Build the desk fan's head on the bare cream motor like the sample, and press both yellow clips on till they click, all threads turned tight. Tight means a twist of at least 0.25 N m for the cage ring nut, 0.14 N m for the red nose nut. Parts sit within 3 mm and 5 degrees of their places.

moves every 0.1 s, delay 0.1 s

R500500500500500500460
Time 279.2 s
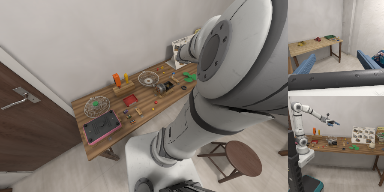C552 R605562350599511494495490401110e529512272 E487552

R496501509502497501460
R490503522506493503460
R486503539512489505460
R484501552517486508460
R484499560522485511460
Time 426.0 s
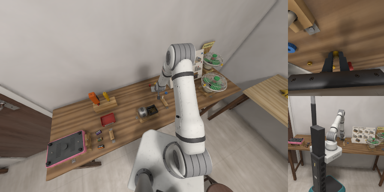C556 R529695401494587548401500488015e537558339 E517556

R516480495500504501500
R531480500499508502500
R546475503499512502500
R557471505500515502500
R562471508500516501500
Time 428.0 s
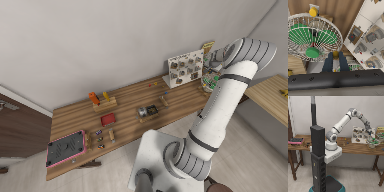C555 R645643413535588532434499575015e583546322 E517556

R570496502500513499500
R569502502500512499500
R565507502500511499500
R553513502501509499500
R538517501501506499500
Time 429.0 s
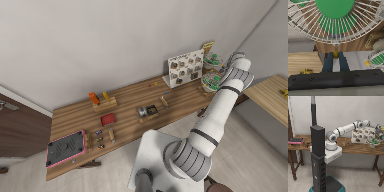C555 R687653414543588521455500589015e606581330 E517556

hold
R499506501
R499512501501500500500
R499514501
R499512500
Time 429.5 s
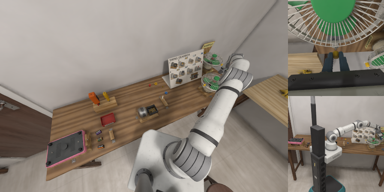C555 R687655415543587522455499589015e606582330 E517556

R499512500
R500512500
R499509500
hold
hold
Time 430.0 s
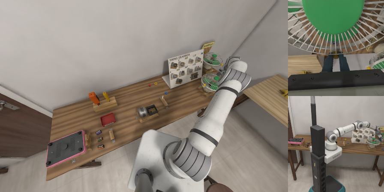C555 R687660415544587522455499589015e606584331 E517556

R499509500
R499516500
R499523500
R499528500
R499529500
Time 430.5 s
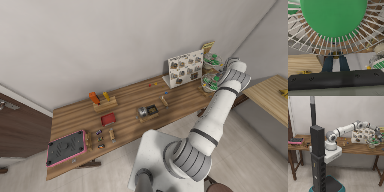C555 R688661416545586524455499589016e607584332 E517556

hold
hold
R499519500
R499511500
R499504500
R499497500
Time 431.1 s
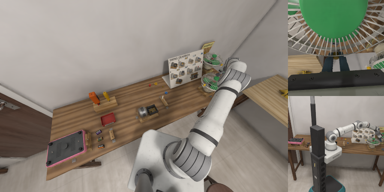C555 R687661415545586524455499589015e606584331 E517556

R499496500
hold
hold
R499498500
R500499500500500500513
R500500500
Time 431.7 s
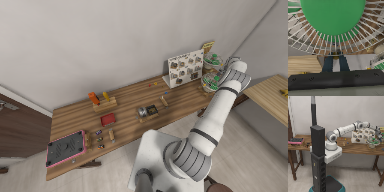C555 R687661415543588522455499589015e606584331 E517556

hold
hold
hold
hold
hold
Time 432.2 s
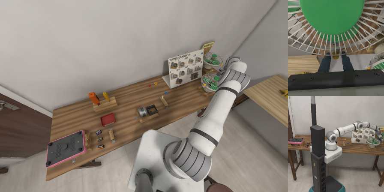C555 R687661415543588522455499589028e606585331 E517556

hold
R494490497500500500532
R490479493501500501500
R492467488503500502500
R499464481503501504500
R508460474504502506500
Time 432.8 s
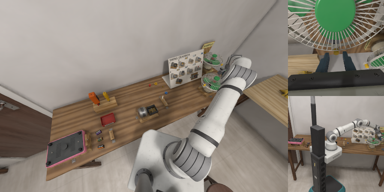C555 R684653412542588524455497589039e605575328 E517556

R511458470505503507500
R512457468504502507500
R510460471503502507500
R507467478502501505500
R504476485502501503500
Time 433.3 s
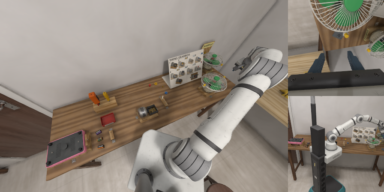C555 R689633398533590528459486590060e606559316 E517556

R501487492
R500496497500500501500
hold
hold
hold
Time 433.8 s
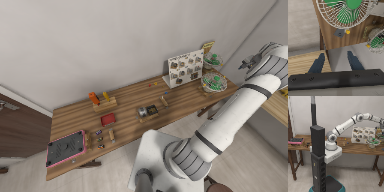C555 R690626394530591530460484590060e607556313 E517556

hold
hold
hold
hold
hold
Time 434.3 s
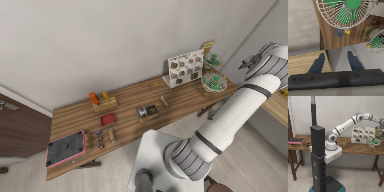C555 R690626394530591530460484590060e607556313 E517556

hold
hold
hold
hold
hold
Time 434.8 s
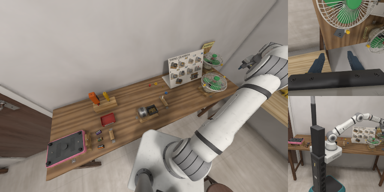C555 R690626394530591530460484590060e607556313 E517556

done
